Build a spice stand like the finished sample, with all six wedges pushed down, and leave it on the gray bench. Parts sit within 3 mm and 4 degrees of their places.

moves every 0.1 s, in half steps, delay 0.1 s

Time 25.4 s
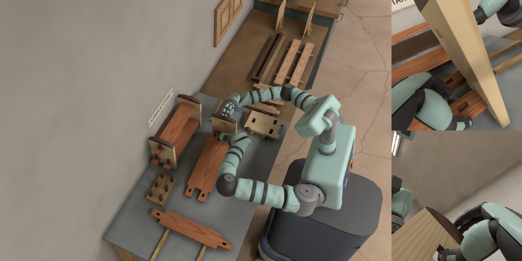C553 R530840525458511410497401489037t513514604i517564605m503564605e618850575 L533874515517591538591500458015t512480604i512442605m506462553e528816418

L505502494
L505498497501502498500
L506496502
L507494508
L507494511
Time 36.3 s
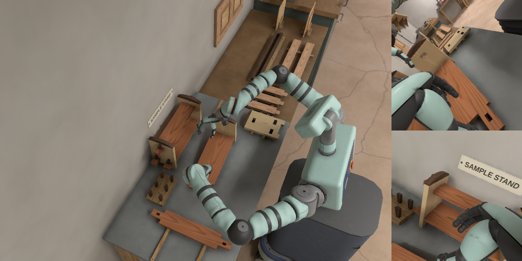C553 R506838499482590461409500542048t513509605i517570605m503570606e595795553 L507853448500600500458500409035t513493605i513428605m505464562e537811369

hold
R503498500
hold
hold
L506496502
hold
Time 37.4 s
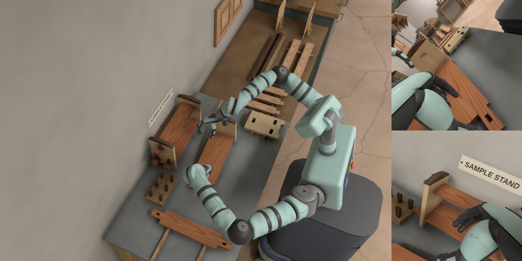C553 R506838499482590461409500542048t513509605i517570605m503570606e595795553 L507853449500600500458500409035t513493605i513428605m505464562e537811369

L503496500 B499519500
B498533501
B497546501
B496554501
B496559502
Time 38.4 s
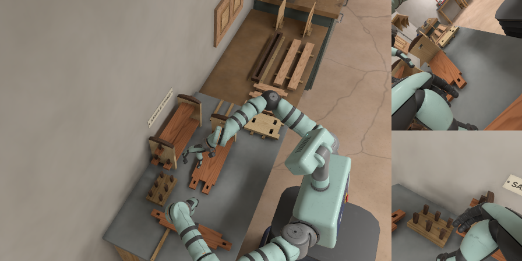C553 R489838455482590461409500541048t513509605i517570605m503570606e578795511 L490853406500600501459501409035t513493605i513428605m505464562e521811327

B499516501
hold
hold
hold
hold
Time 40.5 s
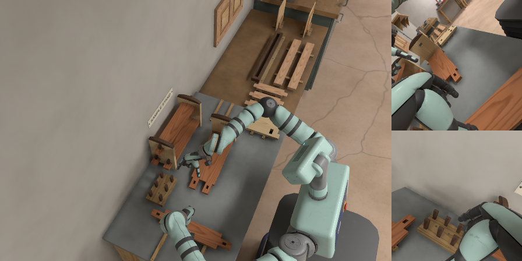C553 R486838448482590461409500541061t512489603i513589604m505537562e574795503 L488853398500600500459500409035t513493605i513428605m505464562e518811319

Lt500507501i502492501m499497517
Lt500512500i504488501m498479536
Lt500514499i505488500m499458540
Lt500511498i503491498m499450526
Li502495498m500467509
Lm500481500
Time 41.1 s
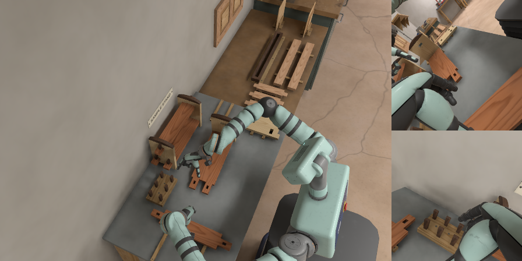C553 R486838448482590461409500541061t512489603i513589604m505537562e574795503 L488853398500600500459500409073t513508604i517414605m503430605e518811319

hold
Lm500495500
hold
hold
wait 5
R493508505t500510501i499491501
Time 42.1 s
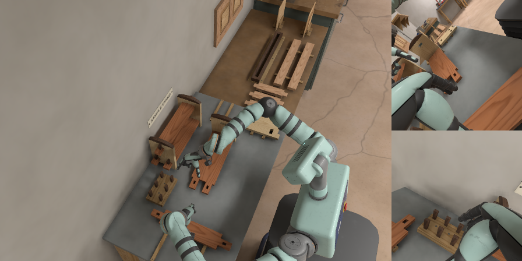C553 R486838448482590461409500541061t512489603i513589604m505537562e574795503 L488853398500600500459500409081t513510603i518415605m503410605e518811319

R483520512501500498500t500516501i499485501
R468538520504500498500t500516501i500485501
R456552529504500498500t500513500i500488500
R450562534506502499500t500513500i500488500
R450564537506502499500t500513500i500488500
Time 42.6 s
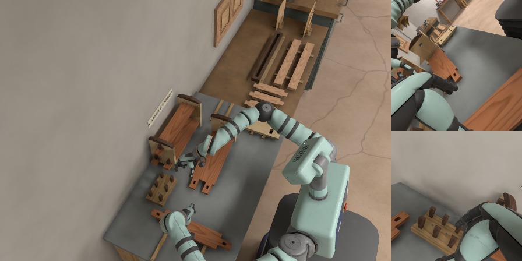C553 R479847452484591463409501541036t513505604i512573605m505537562e570802501 L488853398500600500459500409081t513510603i518415605m503410605e518811319

R454562540506502499500t500512500i500489500
R460556540506502499500t501501500i501498500
R472544534t501505499i501494499m500500497
R486528524t500501500i500497500m500499500
R496510512t500503500m500500501
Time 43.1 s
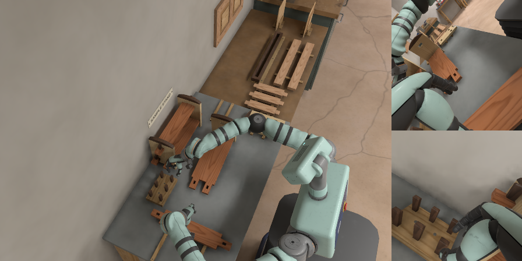C553 R467863462485593467409501542019t513517604i513561605m505537562e564815496 L488853398500600500459500409081t513510603i518415605m503410605e518811319

R502500504t499500500
Rt500505499i500495499m500500499
Rt499500500i500499500m500500501
R503498500t500504500i500495499m500500499
R503506497t500499501i500502501m500500501
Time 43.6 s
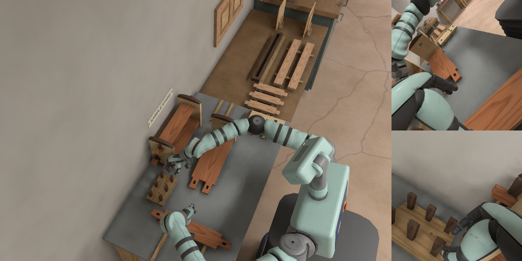C553 R466865464485593467409500542012t513521604i513556605m505536562e564817495 L488853398500600501459500409081t513510603i518415605m503410605e518811319

R502514494i500502500
R501524493500502500500
R500530490t500503500i500497500
R502526491t500506500i500496500
R501514496
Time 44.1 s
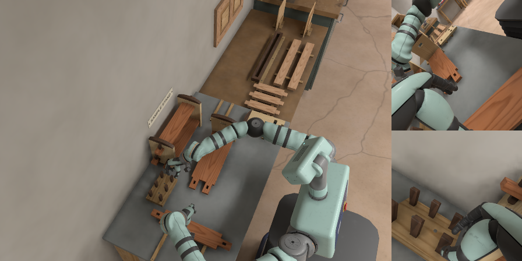C553 R465871462485593468410500543013t513521605i513557605m505536562e563820493 L488853398500600500459500409081t513510603i518415605m503410605e518811319

R503504497t500505500i500495500
R504500498t500505500i500496500
Rt500505500i500495500
Rt500505500i501495500
Rt500505500i501495500
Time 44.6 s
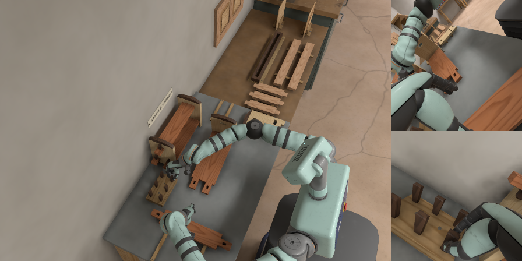C553 R465873461485593468410500543002t513529605i513550605m505536562e562821492 L488853398500600500459500409081t513510603i518415605m503410605e518811319

Rt500504499i500496499m500500499
Rt501507497i501493497m500500497
hold
Rt500510497i501491497m500500497
R504494501m500500497
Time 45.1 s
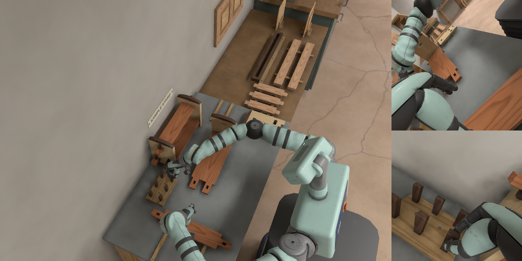C553 R465873461485593468410500543000t513530605i513549605m505537560e562821492 L488853398500600500459500409081t513510603i518415605m503410605e518811319

R504486501
R506476499e498486496
R511462499503500500500t501509498m500500497
R521448499504498498500
R543436501507496498500 L503496500
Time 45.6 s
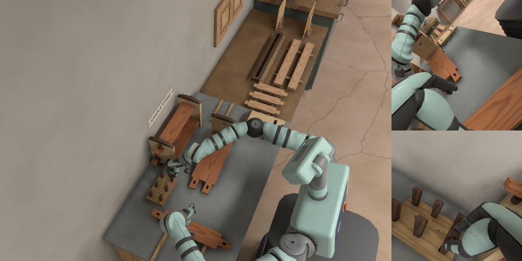C553 R466869461485594468410500543000t512531605i513549606m505537557e563817493 L488853398500600500459500409081t513510603i518415605m503410605e518811319

R565432506508494496500
R576430520508494496500
R577430532507496495500
R574434545504498495500
R568436555504498495500e558460549
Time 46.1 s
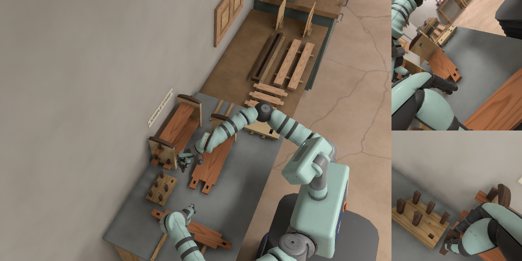C553 R481852465488596474408499539000t512531605i513549606m505537555e573803505 L488853398500600501459500409081t513510603i518415605m503410605e518811319

R565436563e560462546
R561436567503500497500
R557438572
R555440575
R552442578
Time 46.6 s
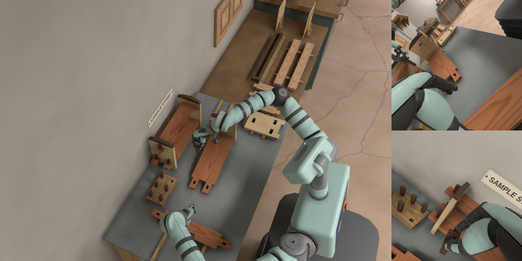C553 R498835482490597477408499539000t512531605i513549606m505537555e591794518 L488853398500600500459500409081t513510603i518415605m503410605e518811319

R554442580501502498500
R554446580502502501500
R557450579502500501500t502509497m500501499
R558458581
R560466582502500501500
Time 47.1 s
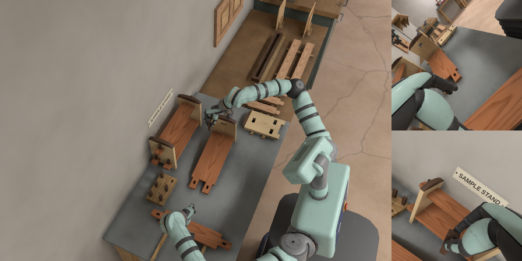C553 R512821503489597478408499539000t512531605i513549606m505537555e609792527 L488853398500600500459500409081t513510603i518415605m503410605e518811319

R563480582
R564496580502500501500
R565520573
R561544562498502499500
R552566550
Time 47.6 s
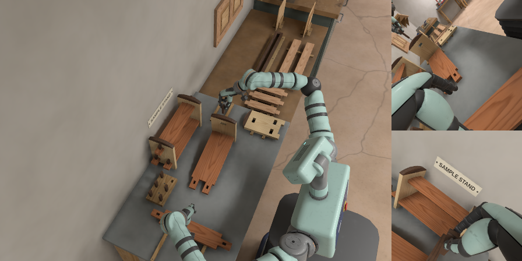C553 R529819525488597478408497539000t513531605i513549606m506538554e628796532 L488853398500600500459500409081t513510603i518415605m503410605e518811319

R544582538497502497500
R537590525494502498500
R531594515493500499500
R525590505
R517578495496500502500
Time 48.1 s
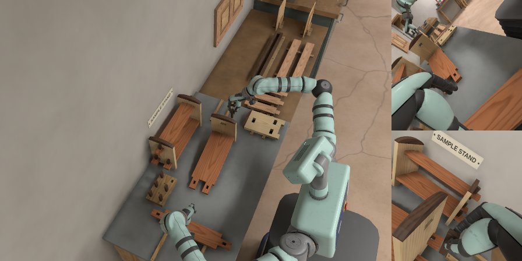C553 R541841535488596474409500540000t513531605i513549606m506538554e642802534 L488853398500600500459500409081t513510603i518415605m503410605e518811319

R507556488
R500534484
R499520486
R499510492
hold
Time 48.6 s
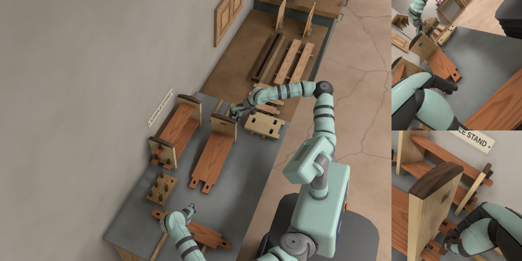C553 R542856532487595473409500541000t513531605i513549606m505538554e643804534 L488853398500600500459500409081t513510603i518415605m503410605e518811319

hold
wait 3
R500496497
hold
hold
hold
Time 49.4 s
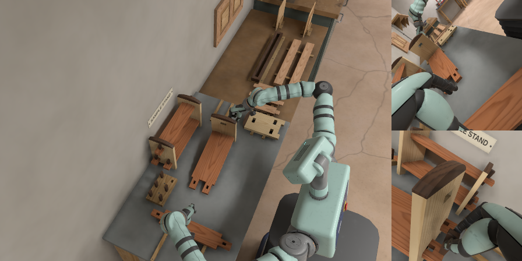C553 R542857532488595473409500541000t513531605i513549606m506538554e643804534 L488853398500600500459500409081t513510603i518415605m503410605e518811319

R499498492
R495500483e487496500
R490502477499500502500
R489504476
R494504482
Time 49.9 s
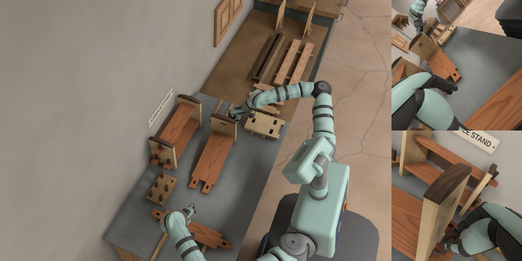C553 R540858528487595472409499540000t513531605i513549606m505538554e641804534 L488853398500600500459500409081t513510603i518415605m503410605e518811319

R499504492
R503502497
R501502498
R501506498
R503508500
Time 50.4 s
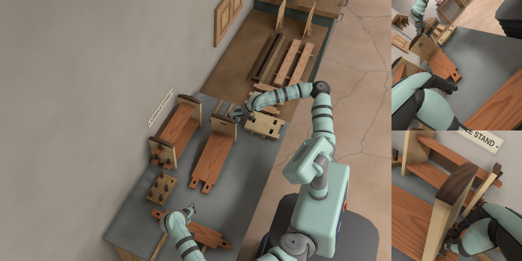C553 R539860527487595472409499540000t513531605i513549606m505538554e640804535 L488853398500600500459500409081t513510603i518415605m503410605e518811319

R503506500
R503504500
hold
R501498498
hold
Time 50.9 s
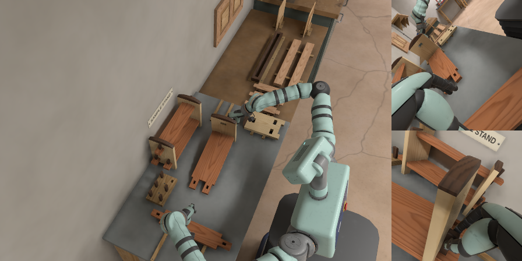C553 R539862527487595472409499540000t513531605i513549606m506538554e640805535 L488853398500600500459500409081t513510603i518415605m503410605e518811319

hold
R501506498500502500500
R503516500
R503524500500502500500
R503526500
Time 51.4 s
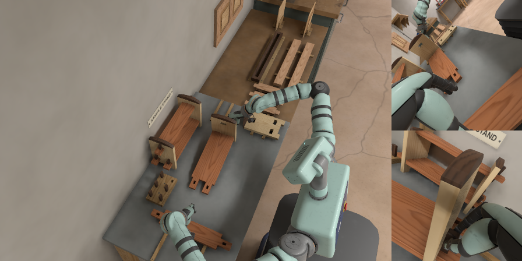C553 R539864527487595472409499541000t513531605i513549606m505538554e639805535 L488853398500600500459500409081t513510603i518415605m503410605e518811319

R502522501
R502514501
R503508500500502500500
Rt501507498i501494498
Rt500502499i500498499
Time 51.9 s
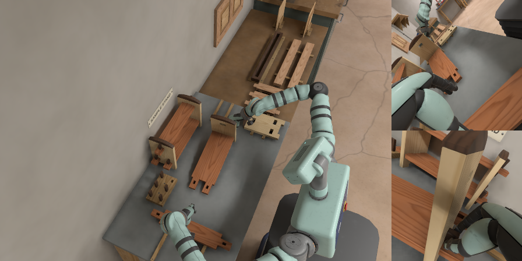C553 R539869527486595472409499542000t513531605i513549606m506538554e638807535 L488853398500600500459500409081t513510603i518415605m503410605e518811319

Rt500499500i500501500
Rt500498500i500501500
Rt500498500i500502500
Rt500497500i500502500
Rt500493500i500506500m500500501
Rt499488500i499508500m500498503
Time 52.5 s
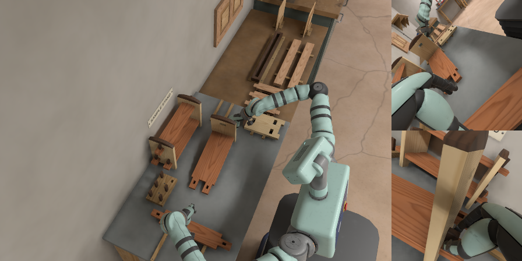C553 R539869527487595472409500543003t514529605i513552606m506538554e638807535 L488853398500600500459500409081t513510603i518415605m503410605e518811319

Rt499488500i499506500m500499503
Rt499494500m500498504
Rt500500499m500499503
Rt500502500m500499503
Rt500502500m500500502
R501496498m500500502
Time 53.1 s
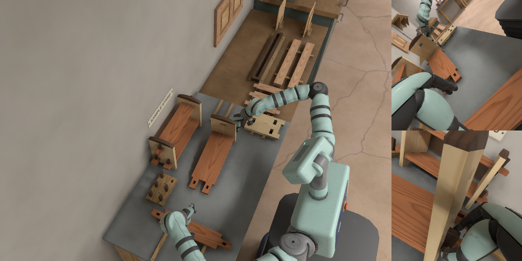C553 R539869527487595472409500542014t513520605i512559606m506535560e638807535 L488853398500600500459500409081t513510603i518415605m503410605e518811319

R501494498t500501500
Rm500501501
R501494498
R503488500m500501501
R503478503
R503462505
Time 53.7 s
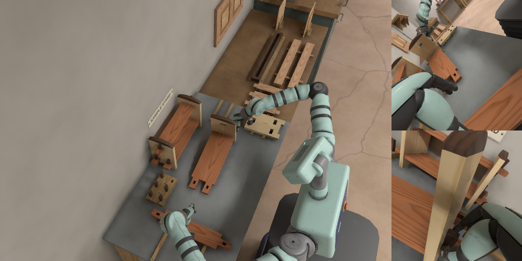C553 R539868527486595472409500543014t513520605i512559606m506536561e638806535 L488853398500600500459500409081t513510603i518415605m503410605e518811319

R505446507
R502426510501502498500
R500410513501504498500
R495400509503504500500
R489400501502504501500
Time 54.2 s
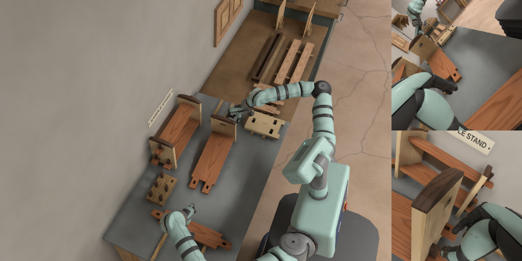C553 R540852530487595473410500544014t513520605i512559606m506536562e641803534 L488853398500600500459500409081t513510603i518415605m503410605e518811319

R478404490500504503500e473478496
R468410476497502503500
R454430458497502503500
R444454442497502503500
R439478430497500503500
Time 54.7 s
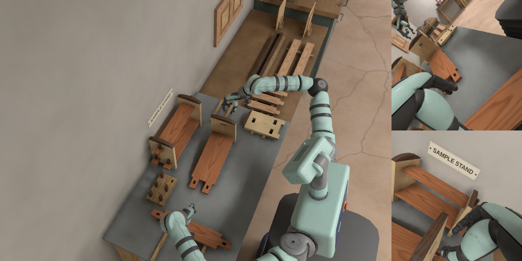C553 R532828526484595473412499547014t513520605i512559606m506536562e634798533 L488853398500600500459500409081t513510603i518415605m503410605e518811319

R439498423496500502500
R442514419
R445522419497500500500
R447528419e425496478
R450532419496500502500e429498476
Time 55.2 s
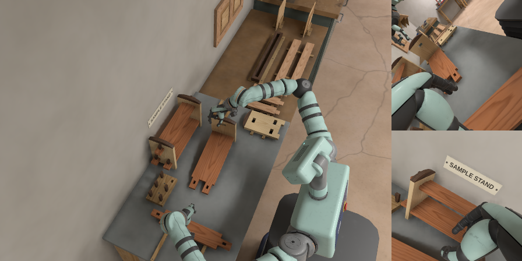C553 R515829505484594470412500547014t513520605i512559606m506536562e614796530 L488853398500600500459500409081t513510603i518415605m503410605e518811319

R452536420496500502500
R453538421496500502500
R452542423496500502500
R448540424495498503500
R444542429495498503500
